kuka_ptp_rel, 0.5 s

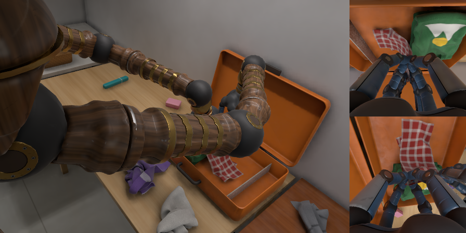R joints 14 67 -73 55 67 -95 -97, 812 -79 153, -14 3 -99, -69 72 12, 2, tips 0 -9 177, 11 -1 177, -1 12 179, -10 0 177. L joints 17 63 -92 96 39 -88 33, 711 -76 152, 41 2 -91, -64 72 -27, 2, tips 0 9 177, 9 -1 177, 0 -12 177, -11 1 177. Torso joints 409. Base. Camera 69 -548 850, 54 58 -61, 77 -63 8

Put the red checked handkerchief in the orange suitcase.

R: PTP_REL {A1 -1.96, A2 -1.35, A3 0.57, A4 -3.46, A5 -0.04, A6 2.73, A7 -1.63}
R: GRIP(0.0)
L: PTP_REL {A1 0.89, A2 -0.99, A3 -2.12, A4 -1.15, A5 -1.36, A6 1.11, A7 -0.10}
L: GRIP(0.0)
